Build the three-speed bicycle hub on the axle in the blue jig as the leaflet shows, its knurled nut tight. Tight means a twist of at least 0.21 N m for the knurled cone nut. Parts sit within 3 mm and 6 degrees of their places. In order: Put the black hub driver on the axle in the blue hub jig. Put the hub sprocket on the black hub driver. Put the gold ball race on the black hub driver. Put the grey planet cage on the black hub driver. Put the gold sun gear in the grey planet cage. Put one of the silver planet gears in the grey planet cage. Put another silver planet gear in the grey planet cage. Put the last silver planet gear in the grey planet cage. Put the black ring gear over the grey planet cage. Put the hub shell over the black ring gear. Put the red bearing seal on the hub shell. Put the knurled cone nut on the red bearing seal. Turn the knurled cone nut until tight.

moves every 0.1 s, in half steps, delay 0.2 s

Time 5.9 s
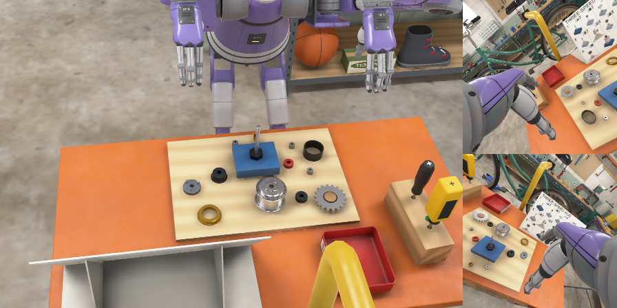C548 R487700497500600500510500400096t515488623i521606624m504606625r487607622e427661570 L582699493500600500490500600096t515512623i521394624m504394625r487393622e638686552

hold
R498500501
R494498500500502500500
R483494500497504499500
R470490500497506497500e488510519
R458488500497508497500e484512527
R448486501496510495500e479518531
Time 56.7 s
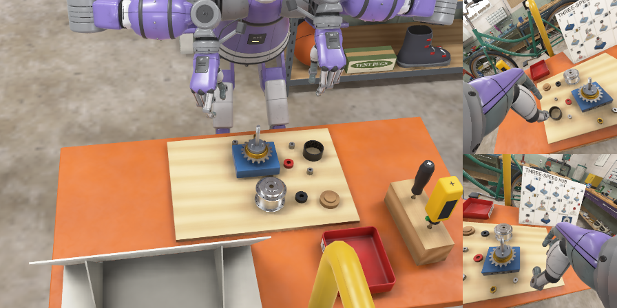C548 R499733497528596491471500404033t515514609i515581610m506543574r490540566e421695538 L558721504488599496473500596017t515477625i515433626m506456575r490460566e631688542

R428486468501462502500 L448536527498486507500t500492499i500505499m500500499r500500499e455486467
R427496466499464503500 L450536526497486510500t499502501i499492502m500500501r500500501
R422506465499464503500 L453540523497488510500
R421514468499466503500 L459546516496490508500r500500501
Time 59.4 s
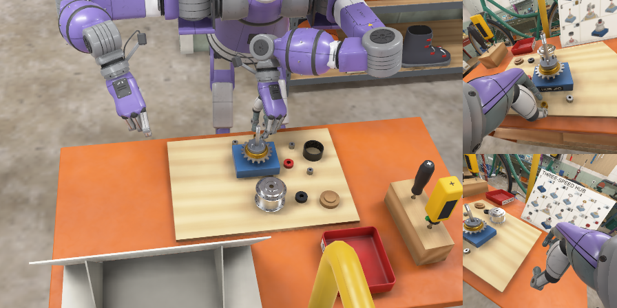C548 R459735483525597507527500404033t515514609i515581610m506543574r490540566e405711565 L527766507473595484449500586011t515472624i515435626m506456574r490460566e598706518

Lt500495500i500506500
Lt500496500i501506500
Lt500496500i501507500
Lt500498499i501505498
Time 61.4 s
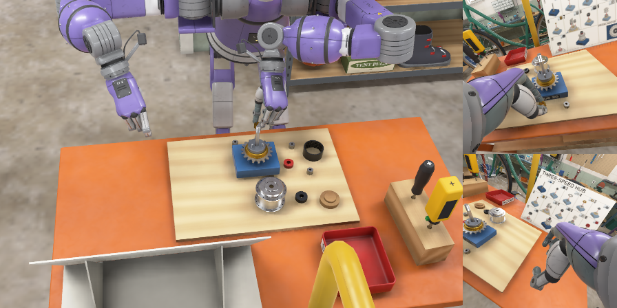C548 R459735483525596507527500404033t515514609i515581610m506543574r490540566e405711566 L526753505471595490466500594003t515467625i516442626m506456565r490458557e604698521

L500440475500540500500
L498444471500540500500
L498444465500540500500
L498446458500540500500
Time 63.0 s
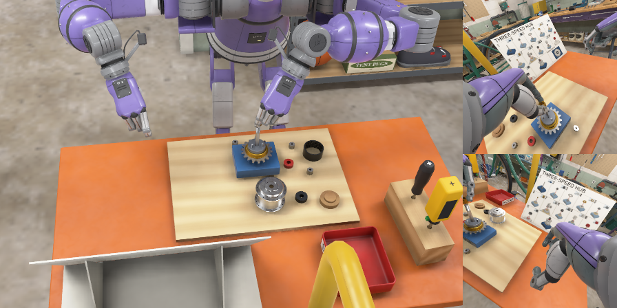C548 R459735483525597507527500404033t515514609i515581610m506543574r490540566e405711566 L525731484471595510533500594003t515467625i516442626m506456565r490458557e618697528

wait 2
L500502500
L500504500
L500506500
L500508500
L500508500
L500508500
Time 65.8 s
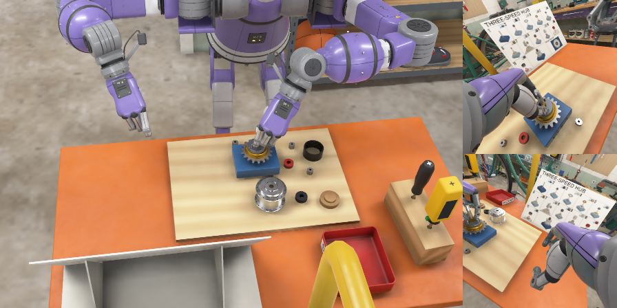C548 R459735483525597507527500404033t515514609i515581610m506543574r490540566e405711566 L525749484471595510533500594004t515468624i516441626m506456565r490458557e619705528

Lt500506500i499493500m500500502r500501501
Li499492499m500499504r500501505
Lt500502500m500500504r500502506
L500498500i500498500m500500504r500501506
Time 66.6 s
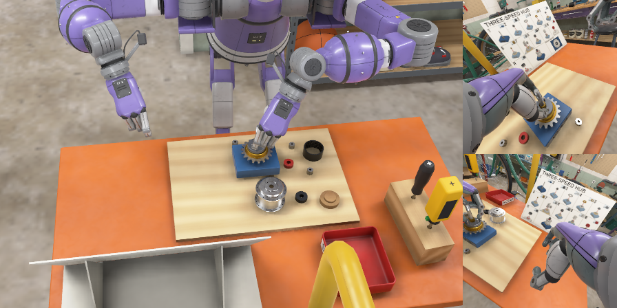C548 R459735483525597507527500404033t515514609i515581610m506543574r490540566e405711566 L526748484471595510533500594014t515473624i515433626m507456570r490460565e620705528

L554468492496500489500m500500502
L569470497495500487500e534476531
L579484509495500485500m500500502e543480540
L577506526495500485500e547490545
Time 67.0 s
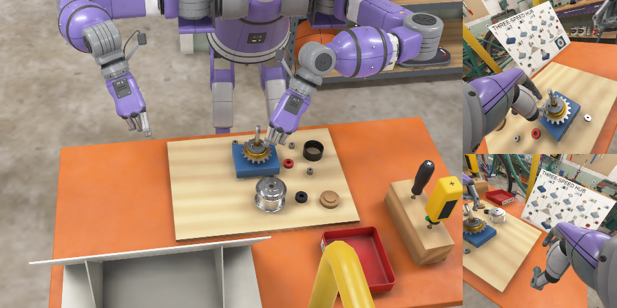C548 R459735483525596507527500404033t515514609i515581610m506543574r490540566e405711566 L533744482476597508533500594012t515472624i515434625m507456572r490460566e623703531

L564534544498500488500
L547552551499500492500
L528566552
L513564544
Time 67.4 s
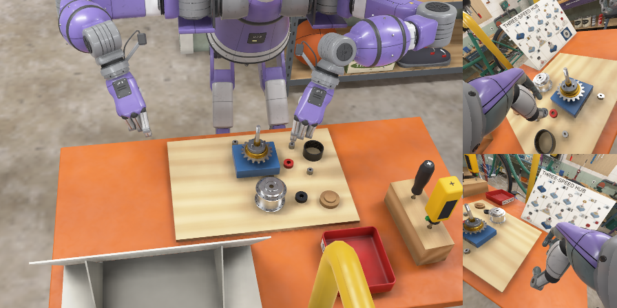C548 R459735483525596507527500404033t515514609i515581610m506543574r490540566e405711566 L549744487485599505533501594012t515472624i515434625m507456574r490460566e634701540

L502554531500500500500
L498544520
L496532512
L496518506
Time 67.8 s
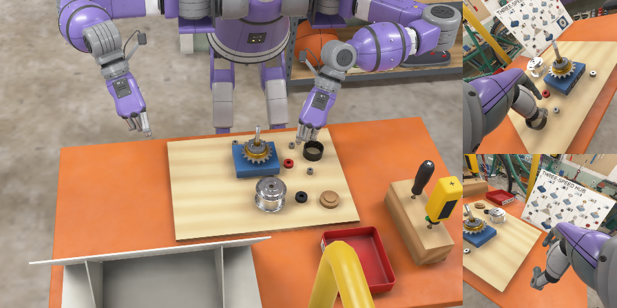C548 R459735483525596507527500404033t515514609i515581610m506543574r490540566e405711566 L553757497487599504533500594012t515472624i515434625m507456574r490460566e639708545

L498508501
L500504500
hold
hold
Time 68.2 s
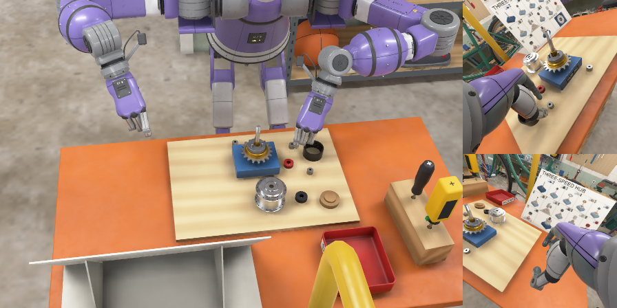C548 R459735483525597507527500404033t515514609i515581610m506543574r490540566e405711566 L553762498487599505533500594012t515472624i515434625m507456574r490460566e639710545

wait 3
L494506502
L489512504
L487518505
L487520505e487504487
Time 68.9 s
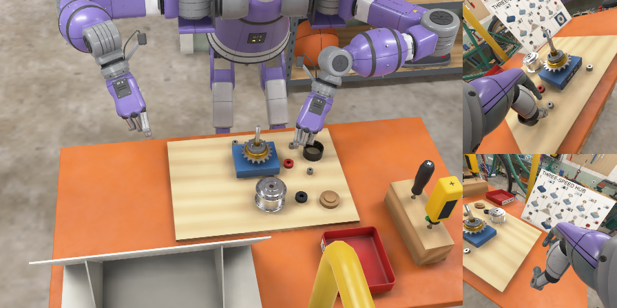C548 R459735483525597507527500404033t515514609i515581610m506543574r490540566e405711566 L552763498487599505533500594012t515472624i515434625m507456574r490460566e639711544

L489518504
L492512503t500497500i500502500
L496508501t500495500i500504500
L500502500t500495500i500504500
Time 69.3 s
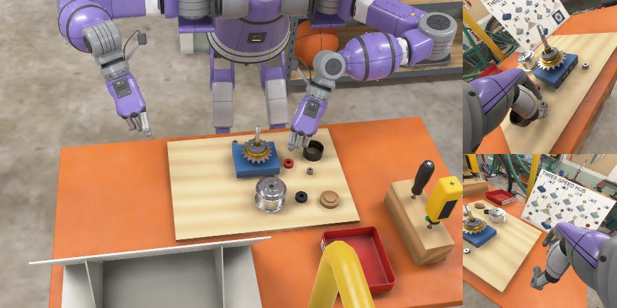C548 R459735483525597507527500404033t515514609i515581610m506543574r490540566e405710566 L550766499487599505533500594012t515472624i515434625m507456574r490460566e637712542

Lt500495500i500504500
Lt500496500i501505500
Lt500496500
Lt500499500i500501500
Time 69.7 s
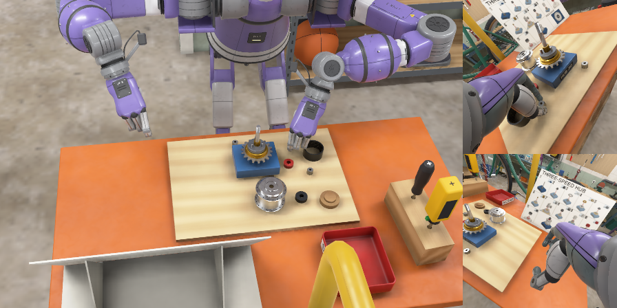C548 R459735483525597507527500404033t515514609i515581610m506543574r490540566e405711566 L549767499487599505533500594005t515467624i515438625m507456574r490460566e637712542

Lt500495498i500505498m500500499r500500499
Lt501493497i501507497m500500497r500500497
Lt501491498i501508498
Lt501492498i501507498m500500497r500500497
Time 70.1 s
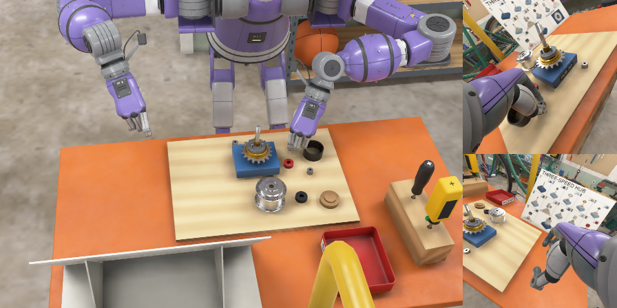C548 R459735483525597507527500404033t515514609i515581610m506543574r490540566e405711566 L549767499487599505533500594002t515466625i516440626m507456574r490460566e637712542

Lm500500497r500500497
Lm500500497
L500498500m500500497r500500497
L500490500
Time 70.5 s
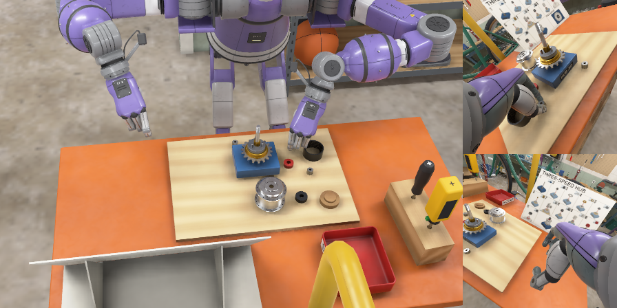C548 R459735483525597507527500404033t515514609i515581610m506543574r490540566e405711566 L549767499487599505533500594001t515465624i516441625m507456570r490460562e637712542

L497476497m500500497r500499498
L488456489
L478440478
L464426464500498500500m500500498r500499499e463454466
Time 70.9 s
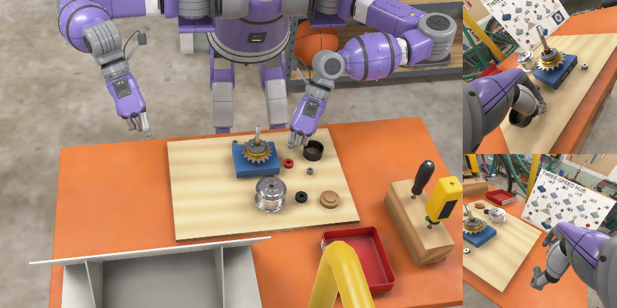C548 R459735483525597507527500404033t515514609i515581610m506543574r490540566e405711566 L549765499487599505533500594001t515465624i516441625m507456567r490460559e636711542

Re500502500 L452422453e448450459
L444430449500498500500e441456457
L441444453
L445468464
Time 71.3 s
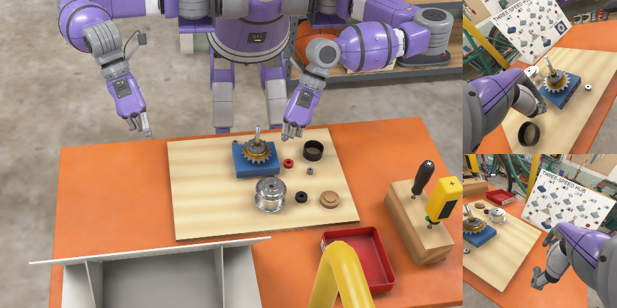C548 R459735483525597507527500404033t515514609i515581610m506543574r490540566e405711566 L542751492487599505532500595001t515465624i516441625m507456564r490458558e629703535

L453490474
L470504487498498501500
L484510497
hold
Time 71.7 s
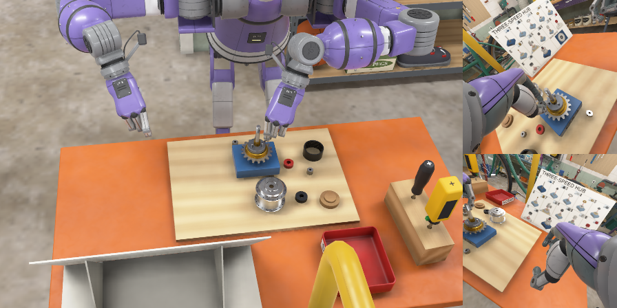C548 R459735483525597507527500404033t515514609i515581610m506543574r490540566e405711566 L530743484487599505532499595001t515465624i516441625m507456564r490458558e617698528

L500504500
hold
hold
hold
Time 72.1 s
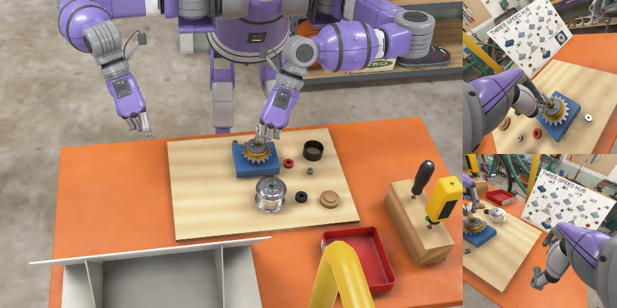C548 R459735483525597507527500404033t515514609i515581610m506543574r490540566e405711566 L528744483487599504531500595001t515464624i516441625m507456564r490458558e616699526

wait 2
L498502501
L498504501
L498506501
L500508500
L500510500
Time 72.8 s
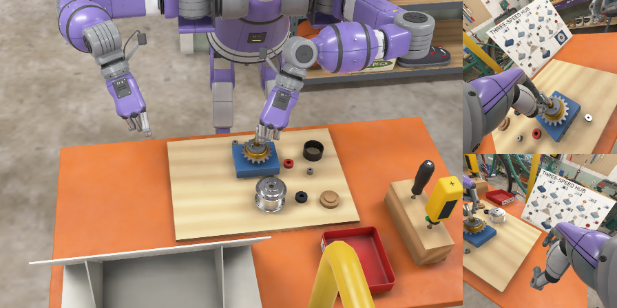C548 R459735483525597507527500404033t515514609i515581610m506543574r490540566e405711566 L528745483487599504531500595001t515464624i516441625m507456564r490458558e616699526

L500508500
L500504500
hold
hold
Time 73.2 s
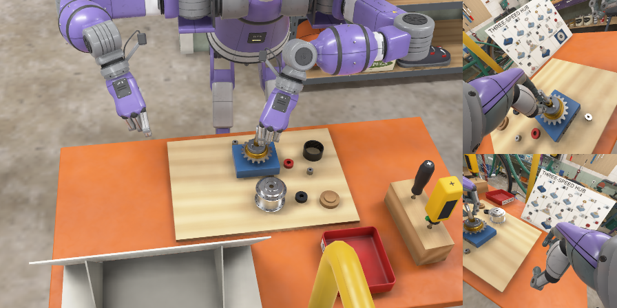C548 R459735483525597507527500404033t515514609i515581610m506543574r490540566e405711566 L528747483487599504531500595001t515464624i516441625m507456564r490458558e616700526

L500504500
L499508498t502493498r500499499
L499510498
L497508499
